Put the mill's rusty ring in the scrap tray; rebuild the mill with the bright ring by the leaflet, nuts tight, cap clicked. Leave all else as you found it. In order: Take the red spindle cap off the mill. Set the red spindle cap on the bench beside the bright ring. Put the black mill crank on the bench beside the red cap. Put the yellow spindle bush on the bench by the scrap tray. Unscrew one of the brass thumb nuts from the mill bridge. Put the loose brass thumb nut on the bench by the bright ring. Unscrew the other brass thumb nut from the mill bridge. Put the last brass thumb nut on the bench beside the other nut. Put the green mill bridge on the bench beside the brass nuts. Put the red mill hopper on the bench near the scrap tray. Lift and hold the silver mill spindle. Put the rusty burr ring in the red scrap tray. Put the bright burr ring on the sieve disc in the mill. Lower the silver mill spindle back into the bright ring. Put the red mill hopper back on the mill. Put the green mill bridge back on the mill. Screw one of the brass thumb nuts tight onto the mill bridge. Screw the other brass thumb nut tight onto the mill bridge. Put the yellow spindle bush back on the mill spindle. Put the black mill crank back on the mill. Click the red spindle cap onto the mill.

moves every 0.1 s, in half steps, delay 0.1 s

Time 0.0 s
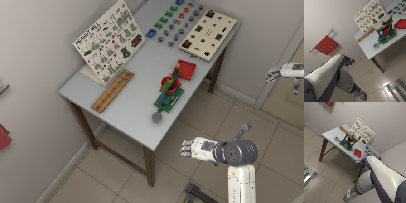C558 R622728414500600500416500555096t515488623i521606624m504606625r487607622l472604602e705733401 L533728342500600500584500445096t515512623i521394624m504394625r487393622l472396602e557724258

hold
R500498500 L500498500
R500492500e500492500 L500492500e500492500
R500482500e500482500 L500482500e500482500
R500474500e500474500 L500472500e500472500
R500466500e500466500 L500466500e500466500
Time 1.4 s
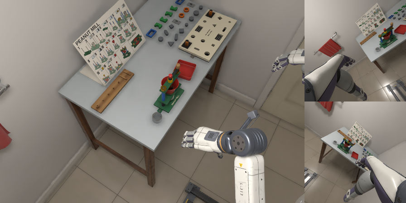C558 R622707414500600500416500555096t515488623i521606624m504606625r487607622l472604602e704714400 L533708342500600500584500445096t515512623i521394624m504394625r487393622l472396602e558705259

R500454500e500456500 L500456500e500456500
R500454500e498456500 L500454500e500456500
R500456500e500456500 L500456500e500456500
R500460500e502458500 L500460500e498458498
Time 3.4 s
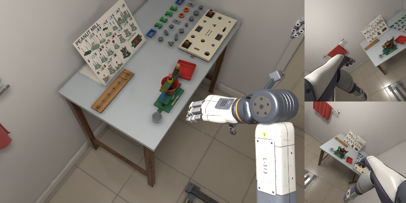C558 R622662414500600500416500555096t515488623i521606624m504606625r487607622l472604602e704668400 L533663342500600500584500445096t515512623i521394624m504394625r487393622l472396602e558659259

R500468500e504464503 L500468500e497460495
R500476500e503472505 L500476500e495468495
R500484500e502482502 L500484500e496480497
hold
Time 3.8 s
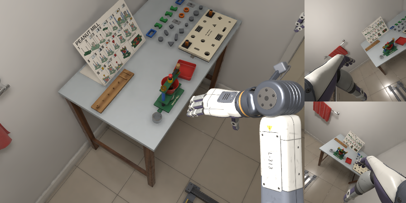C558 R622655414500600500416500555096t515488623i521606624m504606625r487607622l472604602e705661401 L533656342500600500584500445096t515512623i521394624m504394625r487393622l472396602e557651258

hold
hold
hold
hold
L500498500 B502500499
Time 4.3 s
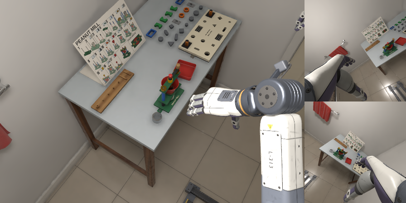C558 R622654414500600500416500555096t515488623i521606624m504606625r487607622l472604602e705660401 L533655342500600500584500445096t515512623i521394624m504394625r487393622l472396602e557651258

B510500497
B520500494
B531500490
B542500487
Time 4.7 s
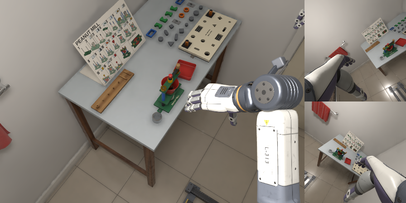C558 R620654417500600500417499556096t515488623i521606624m504606625r487607622l472604602e703660403 L530654346500600500583501444096t515512623i521394624m504394625r487393622l472396602e554650261

B550501484
B557502482
B562502480
B566503479
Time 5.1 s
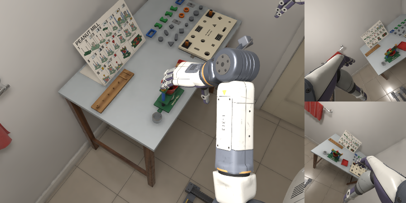C558 R607654431500600500420500560096t515488623i521606624m504606625r487607622l472604602e691660411 L514655365500600500580500440096t515512623i521394624m504394625r487393622l472396602e536651277

B568505478
B567506478
B565506479
B562507480
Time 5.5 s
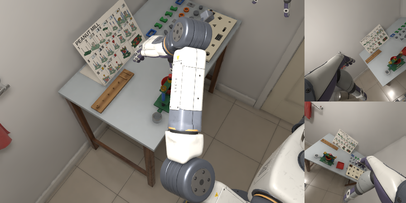C558 R591654449500600500424500565096t515488623i521606624m504606625r487607622l472604602e674660424 L494655389500600500576500435096t515512623i521394624m504394625r487393622l472396602e511650300

B557508482
B550508484
B541507487
B531505490
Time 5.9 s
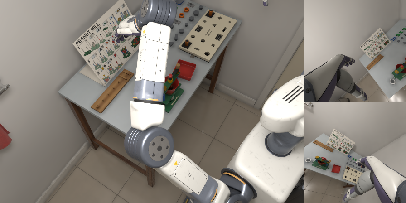C558 R578655464500600500427500569096t515488623i521606624m504606625r487607622l472604602e659660434 L477655409500600500573500431096t515512623i521394624m504394625r487393622l472396602e489650319

B521503493
B511502496
hold
hold
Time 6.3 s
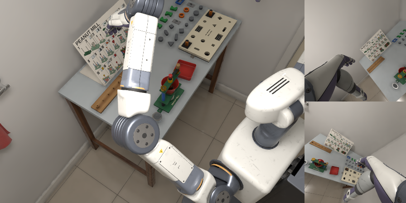C558 R574655469500600500429500570096t515488623i521606624m504606625r487607622l472604602e653660438 L473655415500600500571500430096t515512623i521394624m504394625r487393622l472396602e481650327

hold
hold
hold
hold
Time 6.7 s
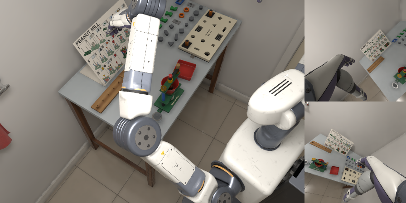C558 R575654467500600500429500570096t515488623i521606624m504606625r487607622l472604602e653660438 L473655414500600500571500430096t515512623i521394624m504394625r487393622l472396602e481650327

hold
hold
hold
hold
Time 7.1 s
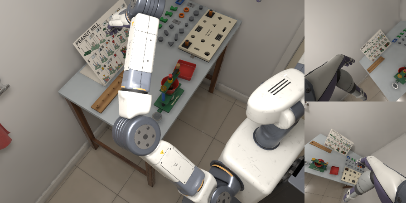C558 R575654468500600500429500570096t515488623i521606624m504606625r487607622l472604602e653660438 L473655414500600500571500430096t515512623i521394624m504394625r487393622l472396602e481650327

R500500500497500504500
R500500498494502507500
R503500496491504512500e515508497
R503500495488506518500
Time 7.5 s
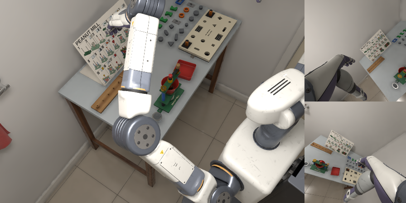C558 R574654467497600497429499571096t515488623i521606624m504606625r487607622l472604602e654661439 L473655415500600500571500430096t515512623i521394624m504394625r487393622l472396602e481650327

R506498493483506523500e525518497
R506498491480506528500e529522496
R504494489475508532500e532526494
R505492487468508536500e533534499
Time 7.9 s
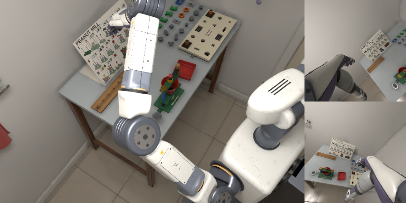C558 R575654465479597486433496574096t515488623i521606624m504606625r487607622l472604602e659664438 L473655415500600500571500430096t515512623i521394624m504394625r487393622l472396602e481650327

R503488484463508541500e537540500
R506484481456508546500e539546500
R506476479449506549500e536552502
R508470479444504552500e534558503
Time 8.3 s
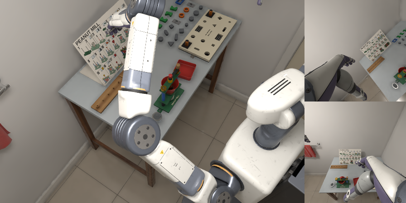C558 R575650461450578462438499579096t515488623i521606624m504606625r487607622l472604602e666672437 L473655415500600500571500430096t515512623i521394624m504394625r487393622l472396602e481650327

R510464480436502554500e531564507
R514456481427498554500e526570512
R518448483419492555500e519572514
R523442488413486553500e510576520
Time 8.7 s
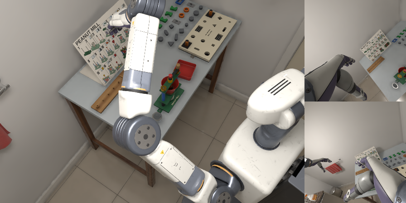C558 R576640455429529436436513576096t515488623i521606624m504606625r487607622l472604602e673685439 L473655415500600500571500430096t515512623i521394624m504394625r487393622l472396602e481651327

R527438496405478552500e501578525
R530438504400470549500e492580529
R532438511393458545500e480580535
R532440515393444541500e470574535
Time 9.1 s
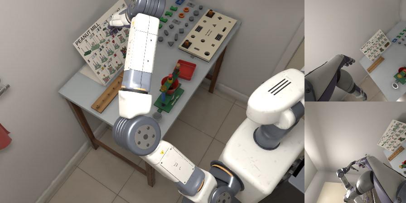C558 R583624454444455431417530547096t515488623i521606624m504606625r487607622l472604602e673701443 L473655415500600500571500430096t515512623i521394624m504394625r487393622l472396602e481651327

R525448517400436536500e464564537 Le500498500
R519456518414436529500e462552535
R513464517425438525500e461542531
R508474522430440520500e466534524
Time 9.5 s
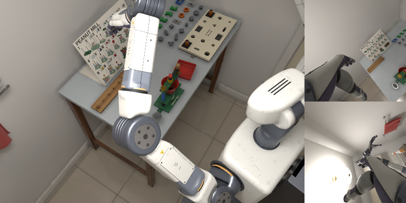C558 R589611459486408465403520486096t515488623i521606624m504606625r487607622l472604602e666714451 L473655415500600500571500430096t515512623i521394624m504394625r487393622l472396602e481650327

R498484528433442517500e467532522
R487492540432446510500e461528522
R473502552432448504500e465524519
R460516563429452497500e468522516
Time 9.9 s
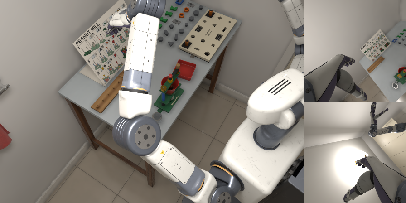C558 R589608468501401512417493445096t515488623i521606624m504606625r487607622l472604602e659721456 L473655415500600500571500430096t515512623i521394624m504394625r487393622l472396602e481650327

R446532571429456489500e473520513
R434546572428458481500e475518511
R423562564432458474500e480516508
R414578547435456468500e478516506
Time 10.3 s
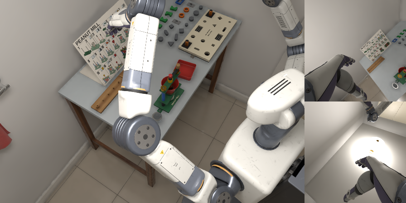C558 R576616484481420556435467432096t515488623i521606624m504606625r487607622l472604602e653725459 L473655415500600500571500430096t515512623i521394624m504394625r487393622l472396602e481650327

R399596532434452462500e478516508
R380620516432446453500e471516510
R364648504430444442500
R358674493428446436500
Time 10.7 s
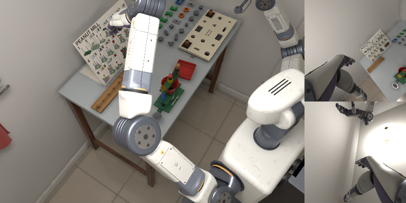C558 R552640491440464571448451431096t515488623i521606624m504606625r487607622l472604602e648728460 L473655414500600500571500430096t515512623i521394624m504394625r487393622l472396602e481650327

R365686480430450432500
R384688468433456431500
R406684452437460430500
R431674441441464428500e454500513
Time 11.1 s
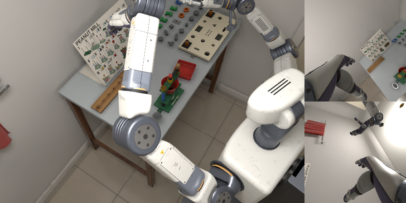C558 R525681485417531547444444439096t515488623i521606624m504606625r487607622l472604602e638731463 L473655415500600500571500430096t515512623i521394624m504394625r487393622l472396602e481650327

R455658433449468430500e457496511
R474642431455470431500e455494511
R486624432461474435500e453494511
R495600438468480438500
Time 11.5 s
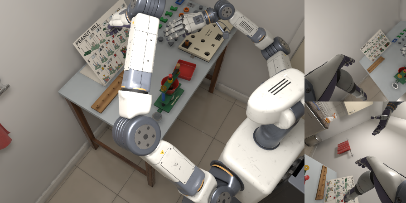C558 R517715470439578510432454443096t515488623i521606624m504606625r487607622l472604602e629731466 L473655415500600500571500430096t515512623i521394624m504394625r487393622l472396602e481650327

R497578448475486442500
R494554460484492450500
R488532471493496456500
R482512480502500464500e436486503
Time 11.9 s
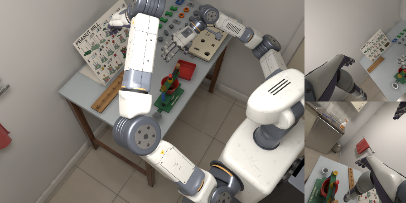C558 R517731459474596491422474443096t515488623i521606624m504606625r487607622l472604602e618729468 L473655415500600500571500430096t515512623i521394624m504394625r487393622l472396602e481651327

R478500489506504473500e436484501
R477494493508508479500e447486499
R480490496508508483500e457482499
R484490497507506487500e464484498
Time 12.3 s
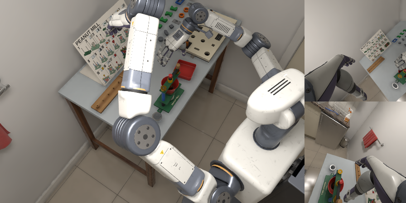C558 R513731457493600496417492445096t515488623i521606624m504606625r487607622l472604602e606726468 L473655415500600500571500430096t515512623i521394624m504394625r487393622l472396602e481650327

R488492498506504491500e472488498
R492494498506504493500e480492498
R494496499
R498498500500502498500
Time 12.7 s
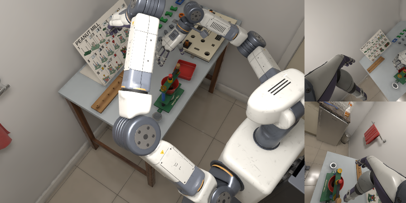C558 R511729456500600500415500448096t515488623i521606624m504606625r487607622l472604602e600723468 L473655415500600500571500430096t515512623i521394624m504394625r487393622l472396602e481650327

hold
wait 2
Rm500498500
Ri498500500m500481499r500489501l500498501
Ri496500500m500456485r500458494l502476507
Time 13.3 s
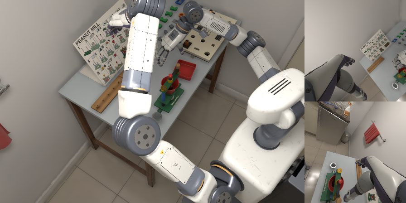C558 R511729456500600500415500448096t515488623i521606624m504606625r487607622l472604602e599723467 L473655415500600500571500430096t515512623i521394624m504394625r487393622l472396602e481650327

Ri495500500m502446462r502437467l506446496
Rm502461457r503452448l507440467
Ri498500500m502484471l504464455
Rl501491467
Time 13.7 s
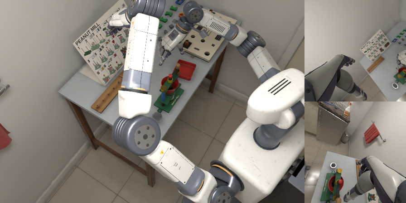C558 R511729456500600500415500448073t515488623i516604624m506547590r489542589l477547595e599723467 L473655415500600500571500430096t515512623i521394624m504394625r487393622l472396602e481650327

Rm500499494l500501488
Rm500500495r500500495l501500495
Rl501501496 Lm500502500
Rr500500498l501500498 Li498500500m500519499r500511501l500502501
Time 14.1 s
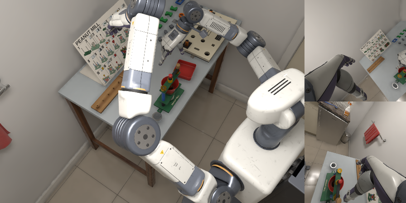C558 R511729456500600500415500448072t515488623i515606624m506543575r490540569l479538562e599723467 L473655415500600500571500430096t515512623i521394624m504394625r487393622l472396602e481650327

Rr500500499l500501499 Li496500500m500544485r500542494l502524507
Li495500500m501554462r502563467l506554496
Lm502539457r503549448l507560467
Li498500500m501516471l504536455
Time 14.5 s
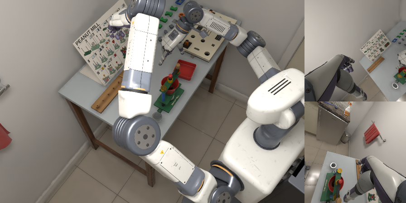C558 R511729456500600500415500448072t515488623i515606624m506543574r490540566l479539560e599723467 L473655415500600500571500430079t515512623i517394624m505441607r488440612l475426609e481650327

Lm501503489l501509467
Lm501501494l500499488
Rt500501500i500499500 Lm500500495r500499495l501500495
R500504500t500512502i500489502 Ll501499496
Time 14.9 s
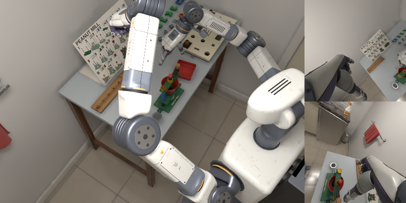C558 R511729456500600500415500448072t515488623i515606624m506543574r490540566l479539560e599723467 L473655415500600500571500430072t515512623i515395624m506456578r490461570l478462563e481650327

R500514500t500513501i500487501 Lm500500499l500499497
R500522500t500514501i500485501
R500524500t500511500i500488500 Lt500499500i500501500
R500524500t500511500i500488500 L503502505500500498500t500488502i500511502
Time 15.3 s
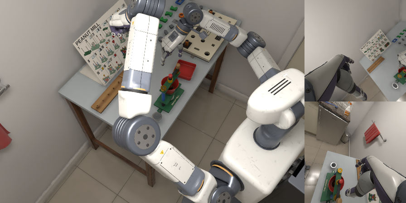C558 R511732456500600500415500448051t515502625i515591625m506543574r490540566l479539560e600724467 L473655415500600500571500430072t515512623i515394624m506457574r490460566l479461559e481650327

R500522500t500512500i500489500 L510506512504502493500t500486501i500513501
R500522500t500510500i500488500 L517526524509504488500t500486501i500515501
R500524500t500509500i500495500 L524552534512504482500t500489500i500512500
R500524500t500508500i500495500 L525572538513504478500t500488500i500512500
